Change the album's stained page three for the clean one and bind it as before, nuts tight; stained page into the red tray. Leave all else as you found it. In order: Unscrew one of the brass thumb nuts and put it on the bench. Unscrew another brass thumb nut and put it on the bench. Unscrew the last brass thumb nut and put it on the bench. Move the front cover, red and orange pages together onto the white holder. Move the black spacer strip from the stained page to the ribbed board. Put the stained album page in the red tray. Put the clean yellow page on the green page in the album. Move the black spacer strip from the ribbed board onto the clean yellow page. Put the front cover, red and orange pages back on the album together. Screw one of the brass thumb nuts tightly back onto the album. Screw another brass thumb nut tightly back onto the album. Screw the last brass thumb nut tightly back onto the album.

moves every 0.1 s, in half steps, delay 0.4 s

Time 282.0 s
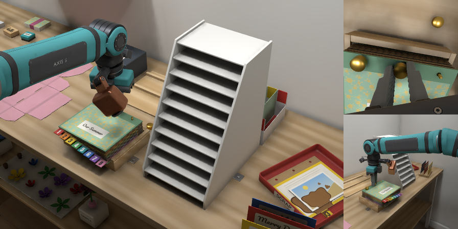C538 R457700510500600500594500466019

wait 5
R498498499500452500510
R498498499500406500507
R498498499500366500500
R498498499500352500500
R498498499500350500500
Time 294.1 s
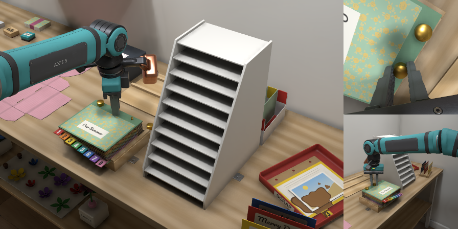C538 R457700510500600500504500600020

R498498499500652500500
R498498499500652500500
R498498499500644500500
R498498499500606500500
hold
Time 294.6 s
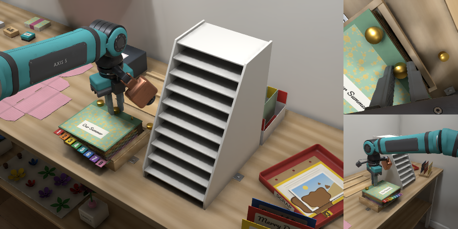C538 R457700510500600500593500537020

hold
R498498499500506500500
hold
hold
hold
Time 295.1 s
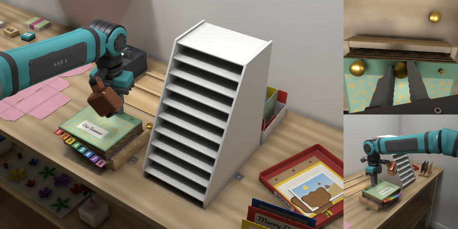C538 R457700510500600500593500464020

R500498500500454500510
R500498500500406500506
R500498500500366500500
R498498499500352500500
R496496498500350500500
R496496498500348500500
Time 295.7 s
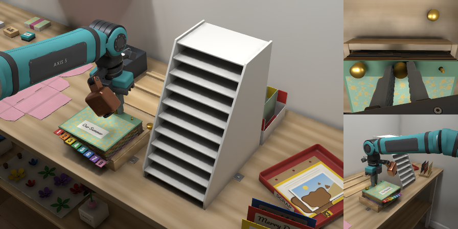C538 R457700510500600500593500464021

R498496499500348500500
R499498497500348500500
R499498497500348500500
R499498497502348501500
R498496499502348501500
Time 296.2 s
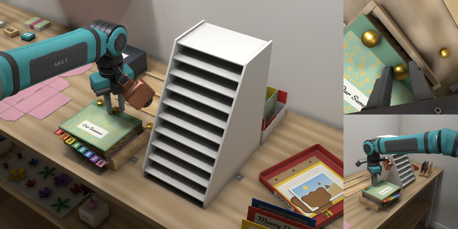C538 R457701510500600500583500556026

R498496499502348501500
R498496499502348501500
R499498497500348500500
R499498497500348500500
R499498497500348500500
